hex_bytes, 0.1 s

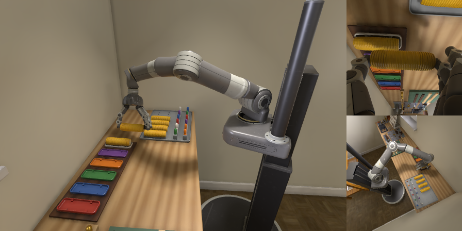R -226 520 961, -3 95 -30, 99 -1 -12, 131, tips 0 -81 177, 30 94 176, 0 73 179, -30 94 176. Base. Camera 660, 0 43 90, 100 -1 0

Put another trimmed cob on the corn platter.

70274A8A48097AD8023D3800800800800800800800800800800800800800800800
